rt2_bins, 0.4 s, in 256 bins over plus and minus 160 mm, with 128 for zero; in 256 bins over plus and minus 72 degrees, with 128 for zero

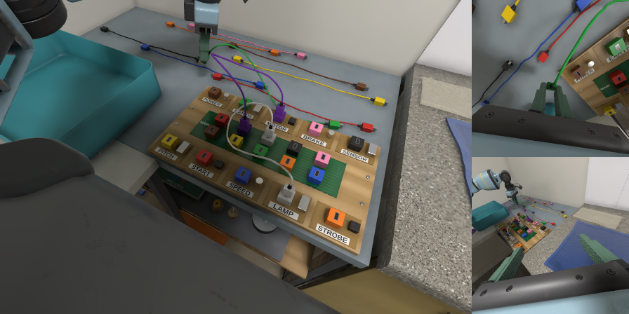R 413 -354 1100, 59 70 -40, 77 -64 1, 110. L 621 353 958, -7 14 -99, -83 -56 -2, 17. Base. Head 28 55. Camera 192 34 1258, 51 27 -82, 47 -88 0

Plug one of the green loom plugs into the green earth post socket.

0 128 128 128 128 128 128 0 116 87 140 100 107 170 255 128 128 128 128 128
